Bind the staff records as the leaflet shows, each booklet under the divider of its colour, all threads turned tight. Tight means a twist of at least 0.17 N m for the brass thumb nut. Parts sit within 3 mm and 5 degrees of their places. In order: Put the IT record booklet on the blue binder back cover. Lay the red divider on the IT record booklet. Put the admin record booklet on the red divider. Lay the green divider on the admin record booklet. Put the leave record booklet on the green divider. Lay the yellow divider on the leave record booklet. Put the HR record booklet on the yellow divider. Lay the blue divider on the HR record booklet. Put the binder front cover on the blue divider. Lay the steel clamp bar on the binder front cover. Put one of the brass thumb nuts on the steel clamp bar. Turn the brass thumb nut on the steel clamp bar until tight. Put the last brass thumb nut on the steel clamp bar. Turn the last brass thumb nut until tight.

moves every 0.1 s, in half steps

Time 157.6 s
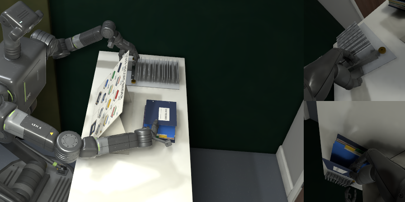C543 R536826565526500597496600501000t515538624i525550626m507552625r490543556l478542551e450788492 L499831682503600500400503499045t515483624i523424625m506424625r490460566l478461559e406821689

hold
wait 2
R498496497494500505500 L498512491506502495500
R498498497487502510500 L496526485511504492500
R499498498480502510500 L496536481516504491500
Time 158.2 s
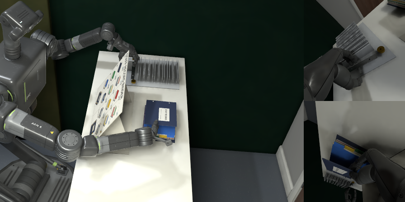C543 R536826565526505596493600497000t515538624i525550626m507552625r490543556l478542551e451786493 L499834681505600504400505501045t515483624i523424625m506424625r490460566l478461559e404822687

R497502500477502510500 L496532485514504492500
R497502500473502507500 L497526490511504494500
R497502500475502506500t504522491i496489496 L496520495505502496500
R497502500481500504500 L498510497
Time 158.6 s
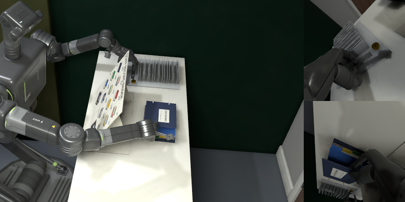C543 R536828564527520594488598483000t515539624i525550626m507553625r490543556l478542551e453781495 L499839680509599510400509503045t515483624i523424625m506424625r490460566l478461559e400825685

R497502500488500504500 L494506499
L489504498
L480504500
L474504499
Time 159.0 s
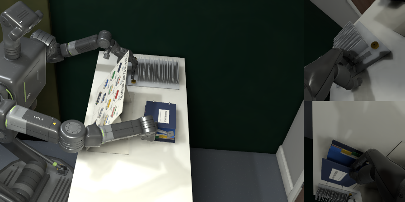C543 R535828564526527593486596476000t515539624i524550626m507553626r490543556l478542551e453779497 L498840679511599511401510503046t515483624i523423625m506422625r490460566l478461559e399826684

L470504500m501501500
L473502500m501502500
L476502501
L486496501i501500501m500503501
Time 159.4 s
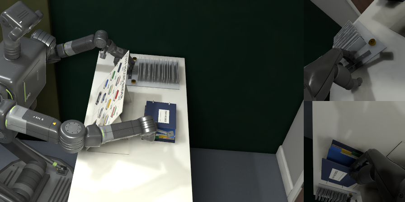C543 R535828564526527593486596476000t515539624i524550626m507553626r490543556l478542551e453779497 L494840679511599511401510503046t515483624i523423625m507421625r490460566l478461559e394827683

Rt505522491m499493497 L494488499m500504501
L511480494m500502500
L523476488499500498500m500500499
R499498498 L532480483i499500499
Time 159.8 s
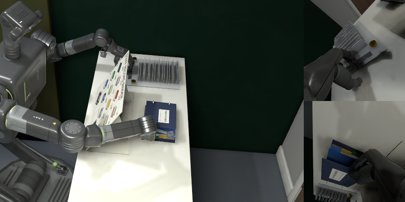C543 R535828565526527593486596476000t516539624i524550626m507552626r490543556l478542551e453779497 L495837679510599510401510503045t515483624i524423626m507424625r490460566l478461559e397826685

L534486485500502497500
L523492490
hold
hold
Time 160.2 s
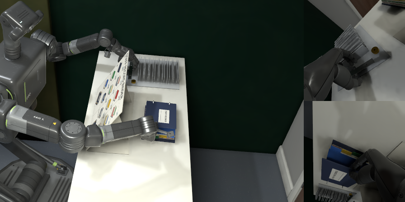C543 R536829564526527593486596476000t516539624i524550626m507552626r490543556l478542551e453779497 L500836677511599510401511504045t515483624i523423625m507424625r490460566l478461559e402825686

hold
Rt502511496i498495498m499497498 L494498499t500506500i500494500m499494500
R499496498t499500500i500501500m500499500 L490500500498500501500t500511500i500488500m499488500
R498494497t500499500m500501500 L487500500500500503500t500514500i500486500m500485500
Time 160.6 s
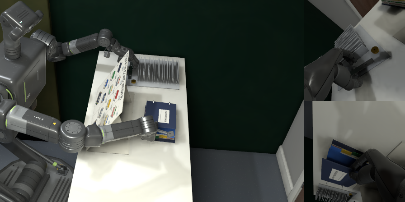C543 R536829564526527593486596476000t515537624i524550626m506552625r490543556l478542551e453779497 L499836677511599510401511504056t515489624i523417625m506418625r490460566l478461559e401825685

R498492494t501499500i500502501m500502500 L486500501m500490500
R496492488t501499500i500504501m500503500 L487500502500500503500
R493490478t501499499i501508502m500503500 L487502502500500503500
R490488463t500493500i502514500m500509500r500500503l500499501 L490504500
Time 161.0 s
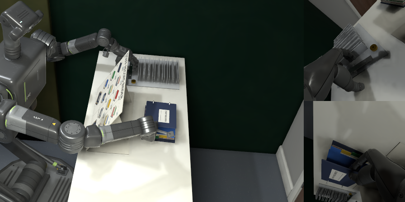C543 R535827563526527593486596476004t516535624i523552626m507555626r490543556l478542551e453779495 L497837678509599510400509504075t515498624i523408625m506408625r490460566l478461559e400825685

R489482451t500487500i501520499m500513500r500499504l501498505e490486460 L494506499
R491472442t499486500i499518498m500514499r500498507l500499504e489480458 L499508498
R492458436t500492500i499510499m500510500l500499503e486474458 L499512498
R492442419494498492500t500498500i499503500m500505500r500501503l500500502e478466444 L499512498
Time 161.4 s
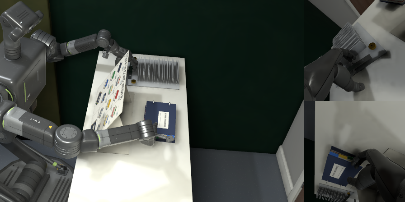C543 R534824554527527593486596476033t515522624i524572625m507569625r490541562l478540555e450775487 L497838678509599510400508504076t515498624i523408625m506408625r490460566l478461559e399825685

R486434404487494482500i500499500m500501500r500500502e468456427 L497512500
R478440404477490470500r500500502l501500502 L497508500
R471454417470488460500r500499502 L496506498
R469466431465486453500l500500502 L499502498
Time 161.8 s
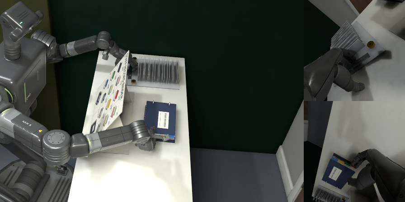C543 R531812535527535590504593463035t515522624i524572625m507572625r490541565l479540558e443767472 L497841678509599510400508504076t515498624i523408625m506408625r490460566l478461559e398826684

R468470437464486452500 L499502498
R469474438464486452500
R467474439464486452500l501499501e440464443
R467476439463486453500
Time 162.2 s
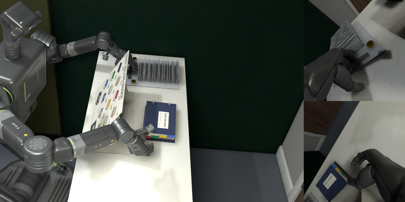C543 R525808523532546583536575444035t515522624i524572625m507572625r490540566l478539559e431760459 L497842678509599510400508504076t515498624i523408625m506408625r490460566l478461559e398826684

R467474439463486453500
R469476438464486452500
R469474438465484453500
R467478439465484453500 L499498498
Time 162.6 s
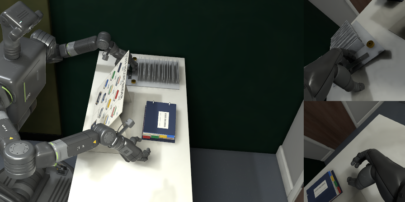C543 R519804511540554574561544435035t515522624i524572625m507572625r490540566l479539560e419757449 L497842678509599510400508504076t515498624i523408625m506408625r490460566l478461559e398826684

R467476439464486452500
R467478439464486452500
R469476438464486452500e428526466
R470478440464486452500
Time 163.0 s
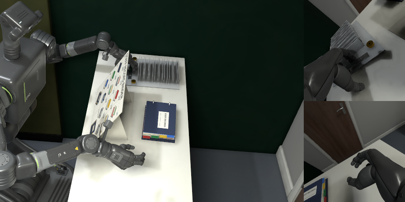C543 R514800500550556566575511435035t515522624i524572625m507572625r490540566l479539560e405762442 L497842677509599510400508504076t515498624i523408625m506408625r490460566l478461559e398826684

R471480444467486455500
R475484453473490463500
R481486464479492471500
R490492480488496484500
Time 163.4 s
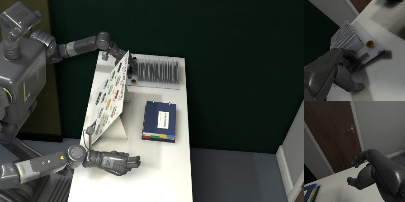C543 R509796489560554559578475443035t515522624i524572625m507572625r490540566l479539560e393768438 L496842677509599510400508504076t515498624i523408625m506408625r490460566l478461559e398826684

R496496491495498494500
hold
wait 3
R502500499
R504500499 L501500502
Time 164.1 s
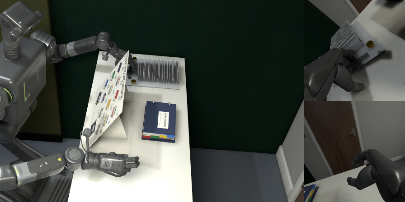C543 R509796488561553558578471444035t515522624i524572625m507572625r490540566l479539560e392769438 L496842677509599510400508504076t515498624i523408625m506408625r490460566l478461559e398826684

hold
R503500500
hold
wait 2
Lt500494500i500506500m500505500
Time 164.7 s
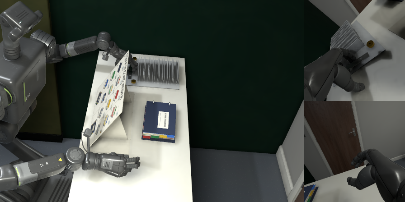C543 R509796488561553558578471444035t515522624i524572625m507572625r490540566l479539560e392769438 L497842678509599510400508504076t515499624i523408625m506408625r490460566l478461559e398826684

L502498499
Lt500494500i500506500m500505500
Lt500495500i500506500m500505500
Lt500495500i500506500m500505500
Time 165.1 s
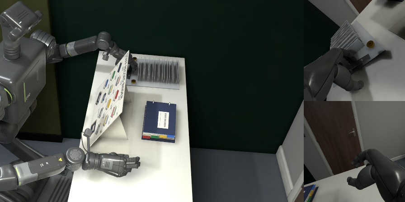C543 R509796488561553558578471444035t515522624i524572625m507572625r490540566l479539560e392769438 L497842678509599510400508504061t515491624i523417625m506415625r490460566l478461559e398826684

Lt500495500i500505500m500505500
Lt500495500i500505500m500505500
Lt500496500i500505500m500505500
Lt500496500i500505500m500505500
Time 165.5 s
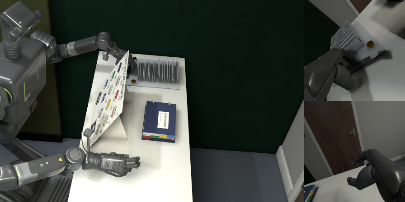C543 R509796488561553558578471444035t515522624i524572625m507572625r490540566l479539560e392769438 L497842678509599510400508504049t515486624i523423625m506421625r490460566l478461559e398826684

Lt500496500i500504500m500505500
Lt500496500i500504500m500505500
Lt500496500i500504500m500505500
Lt500496500i500504500m500505500
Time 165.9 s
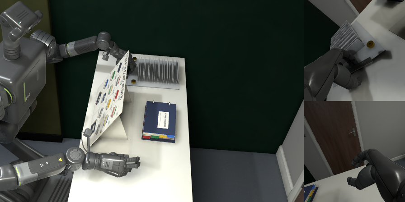C543 R509796488561553558578471444035t515522624i524572625m507572625r490540566l479539560e392769438 L497842678509599510400508504038t515481624i523428625m506427625r490460566l478461559e398826684

Lt500496500i500504500m500505500
Lt500496500i500504500m500505500
Lt500496500i500504500m500505500
Lt500496500i500504500m500505500
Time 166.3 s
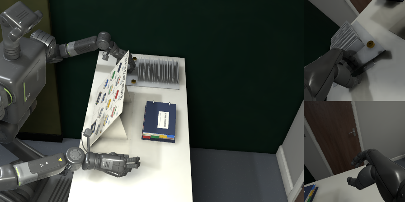C543 R509796488561553558578471444035t515522624i524572625m507572625r490540566l479539560e392769438 L497841677509599510400509504028t515476624i523433625m506434625r490460566l478461559e398826684

Lt500496500i500504500m500505500
Lt500496500i500504500m500505500
Lt500496500i500505500m500505500
Lt499496500i500505500m500505500
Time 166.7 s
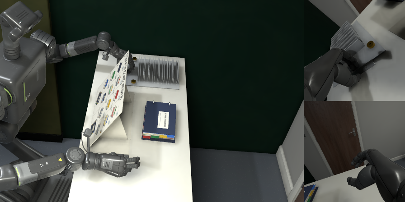C543 R509796488561553558578471444035t515522624i524572625m507572625r490540566l479539560e392769438 L497841677509599510400509504018t516472624i524437626m506440625r490460566l478461559e398826684

Lt499495500i500505500m500505500
Lt500495500i500506500m500505500
Lt500495500i500506500m500505500
Lt500495500i500507500m500505500
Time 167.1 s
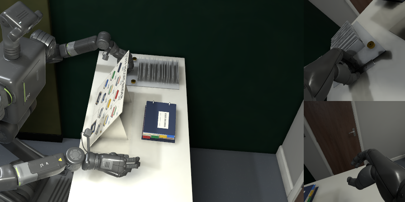C543 R509796488561553558578471444035t515522624i524572625m507572625r490540566l479539560e392769438 L497841677509599510400509504006t515466624i524442626m506446626r490460566l478461559e398826684

L498502501t500495500i500507499m500504500
Lt500495500i500507499
Lt500495500
L500502500t500495500i500501500
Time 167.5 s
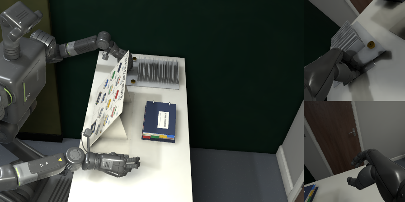C543 R509796488561553558578471444035t515522624i524572625m507572625r490540566l479539560e392769438 L497841678509599510400509504000t515460625i524449626m506449626r490460566l478461559e398826684

Lt501492497i498504498m500504498r500500499
L503502500t501491497i498505498m500505498r500500498l501499498
L504502499t501491496m500505497r500500497
Lt501491496i499505498r500500497l501500497
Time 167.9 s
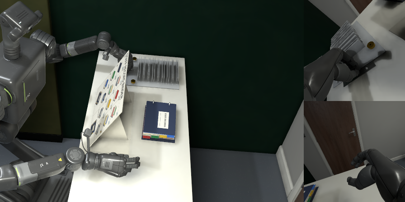C543 R509796488561553558578471444035t515522624i524572625m507572625r490540566l479539560e392769438 L497841677509599510400509504000t515458624i523451625m507451625r490460564l479460558e398826684

L504500499t501490496i499505498m499505497r500500497l500500498
L506500501t501488496i499505498r500499498l500500498
Lt501487495i498506498m499506497r500499498l500499498
L504500499t501495499i499502500m500502500r500500497l501499498
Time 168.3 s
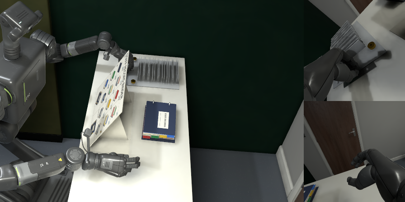C543 R509796488561553558578471444035t515522624i524572625m507572625r490540566l479539560e392769438 L498841678509599510400508504000t515458624i523451625m506451625r490459561l479460555e399826684

L504500499500502500500t501498500i500501500m500501500r500499497l500499498
Lt501497499r500499499
L504500499t500497499m500501499r500499501l500500501
Lt500497499i500499500r500500502l500501502
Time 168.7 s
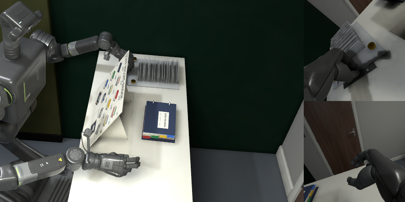C543 R509796488561553558578471444035t515522624i524572625m507572625r490540566l479539560e392769438 L499841677509599510400508505000t515460624i523452625m506451625r490458560l479459554e400826684

L504498499r500500502
hold
L504498499l501500501
hold
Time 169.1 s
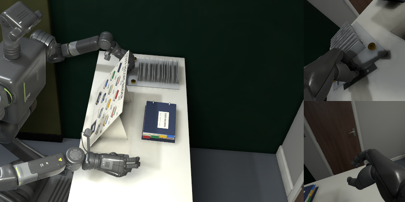C543 R509796488561553558578471444035t515522624i524572625m507572625r490540566l479539560e392769438 L499841677509599510400508505000t514460624i523452625m506450625r490459561l479460556e400826685

L504498499
hold
L504498499
Lt500495498i501500500m500503499
